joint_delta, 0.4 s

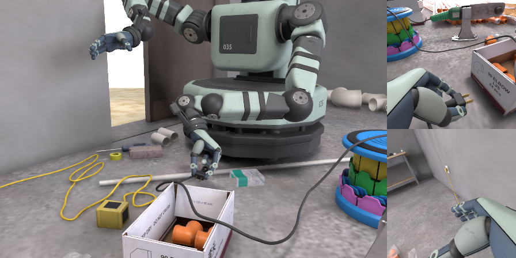R joints 143 54 30 138 16 51 31, 519 -174 372, 62 69 -38, 73 -68 -3, 81, tips 13 -10 103, 18 89 104, 3 90 105, -11 90 102. L joints 37 14 122 86 16 115 4, 524 141 85, 64 12 -76, 32 -94 12, 9, tips 12 -24 104, 13 -54 105, 5 -38 53, -9 -36 47. Torso joints 20. Camera 1106 563 382, -77 -59 -25, -61 79 1

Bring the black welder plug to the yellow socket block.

R500500500500499500499500 L534389479247413460595491t505470486i506529486m500500500r500500500
